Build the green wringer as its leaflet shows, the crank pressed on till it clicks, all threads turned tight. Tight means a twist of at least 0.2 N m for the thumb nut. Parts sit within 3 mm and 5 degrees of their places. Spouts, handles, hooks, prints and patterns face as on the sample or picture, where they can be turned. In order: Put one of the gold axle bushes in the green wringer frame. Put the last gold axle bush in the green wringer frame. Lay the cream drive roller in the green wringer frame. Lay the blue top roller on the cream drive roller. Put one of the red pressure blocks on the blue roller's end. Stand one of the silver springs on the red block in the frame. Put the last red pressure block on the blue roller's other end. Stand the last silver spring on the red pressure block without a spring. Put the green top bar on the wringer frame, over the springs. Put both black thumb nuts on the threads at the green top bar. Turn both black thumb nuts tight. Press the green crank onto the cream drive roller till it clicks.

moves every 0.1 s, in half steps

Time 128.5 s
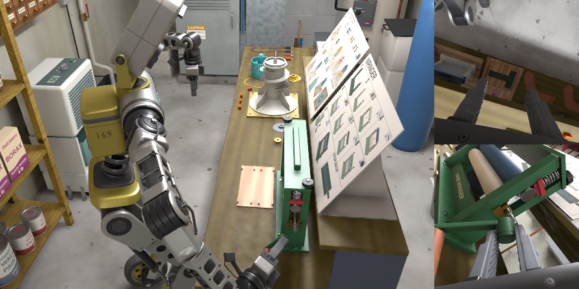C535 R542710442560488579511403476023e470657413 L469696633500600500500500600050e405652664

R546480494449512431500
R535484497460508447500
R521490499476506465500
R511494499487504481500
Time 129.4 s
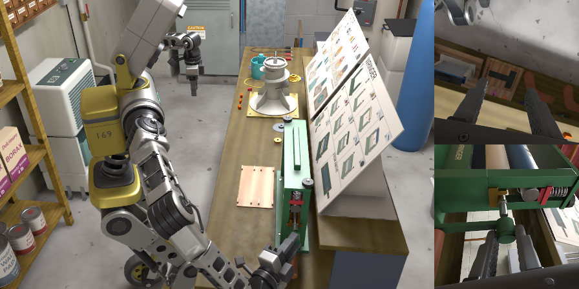C535 R549707442561487578475403503023e473658414 L469696633500600500500500600050e405652664

R501498509
R501500511
R501498511
R501498511
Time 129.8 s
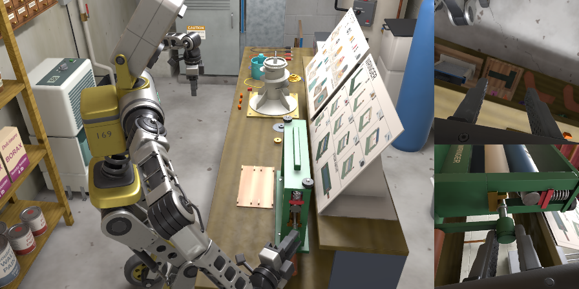C535 R549707444560486579475403502023e473658414 L469696633500600500500500600050e405652664

R501500511
R501500511
R503500511
R503498511
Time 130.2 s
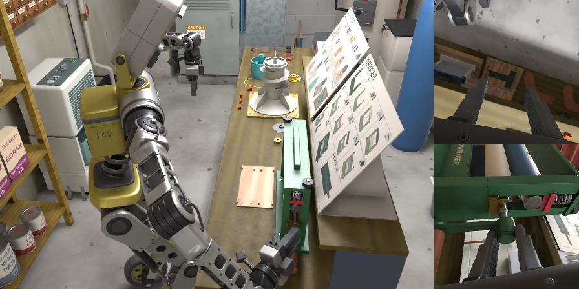C535 R550707446560486579475403502023e473658414 L469696633500600500500500600050e405652664

R501498511
R501500511
R501500511
R501500511
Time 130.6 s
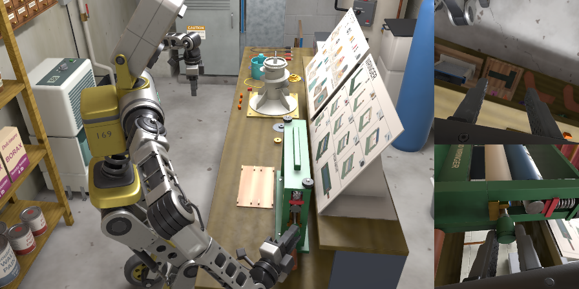C535 R550707449560486579475403502023e473658414 L469696633500600500500500600050e405652664

R501498509
R501498511
R501498515
R502498520
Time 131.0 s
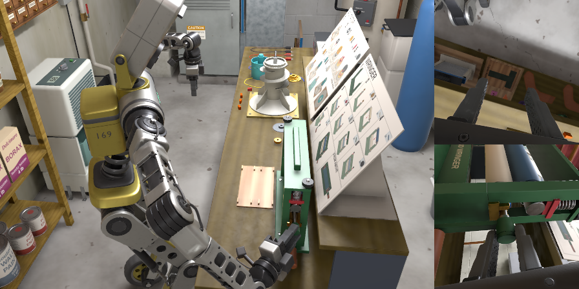C535 R550707449560487578475403503023e473658413 L469696633500600500500500600050e405652664

R501498521
R502498526
R503498530
R503498535
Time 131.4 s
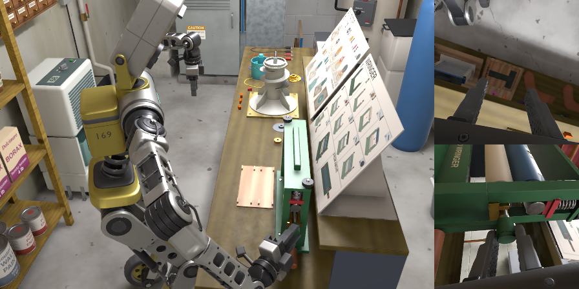C535 R550707449562486577475403503023e472657413 L469696633500600500500500600050e405652664

R503498541
R504498546
R503498549
R503498554
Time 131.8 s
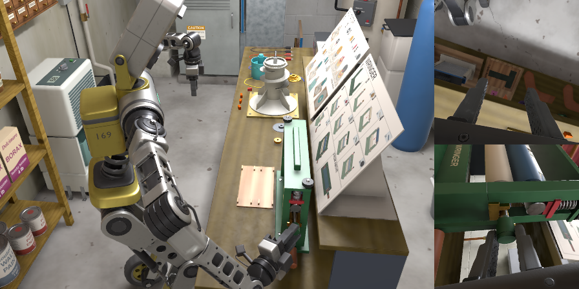C535 R550707449563486576475403504023e471657413 L469696632500600500500500600050e405652664

R504498558
R501498504500500500500
hold
hold
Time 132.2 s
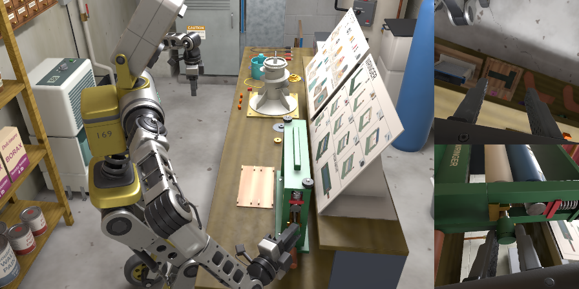C535 R550707450564486576475403504023e472657413 L469696634500600500500500600050e404652664

R501498504 L501498496
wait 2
R499498497 L500500500
R497498495
hold
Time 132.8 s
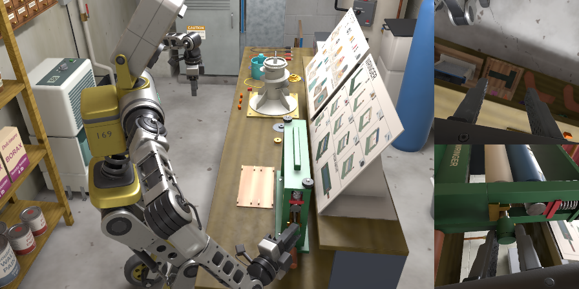C535 R550707450564486576475403504023e472657413 L469696633500600500500500600050e405652664

hold
hold
R500500500
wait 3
R499500497500500500527
hold
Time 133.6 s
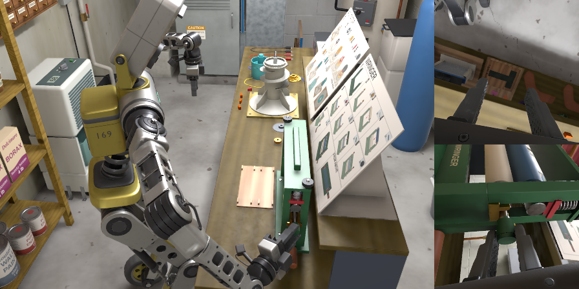C535 R550707450564486576475403504028e472657413 L469696633500600500500500600050e405652664

hold
hold
R498500499
R496500494
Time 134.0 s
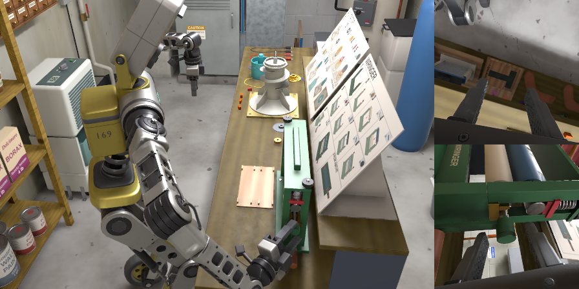C535 R550707449564486576475403504050e472657413 L469696633500600500500500600050e405652664

R486500485
R471498478
R452494472
R428486468498500499500
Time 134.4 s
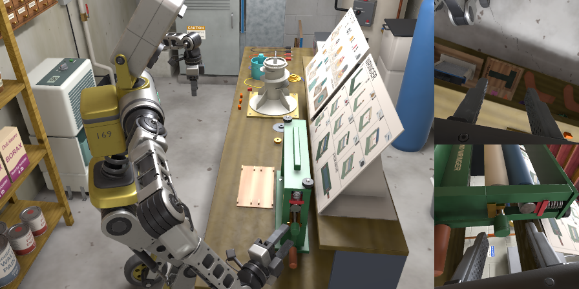C535 R542706444564486576475403504050e468655412 L469696633500600500500500600050e405652664

R413480471
R410474479
R422476487
R446482491e461478498
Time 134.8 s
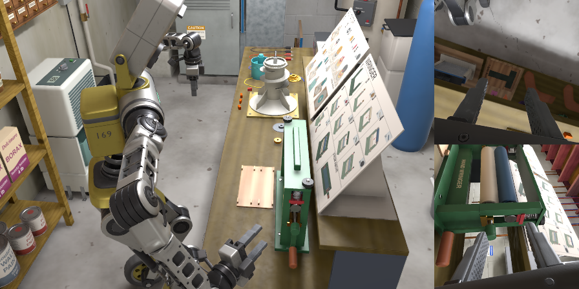C535 R524701440564487576475403505050e455647410 L469696633500600500500500600050e405652664

R468490496e473488500
R488496498
R498498499500498500500
hold
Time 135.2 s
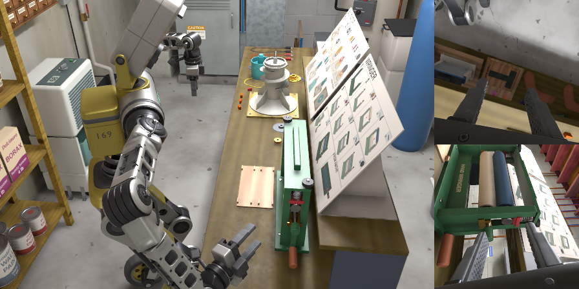C535 R522700439563487576475403505050e452645410 L469696633500600500500500600050e405652664

hold
hold
hold
hold
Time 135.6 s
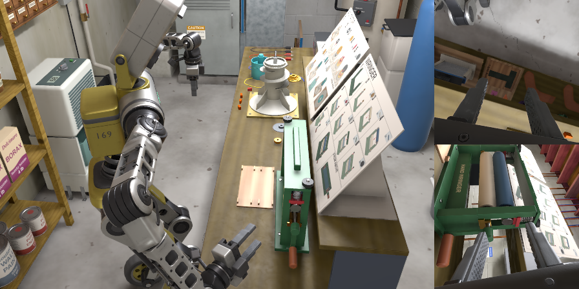C535 R522700439563487576475403505050e452645410 L469696633500600500500500600050e405652664

hold
hold
hold
hold
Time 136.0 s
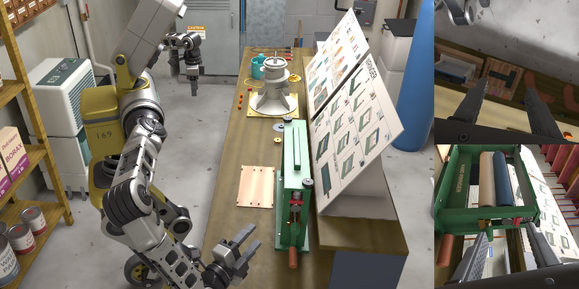C535 R522700439563487576475403505050e452645410 L469696633500600500500500600050e405652664

done
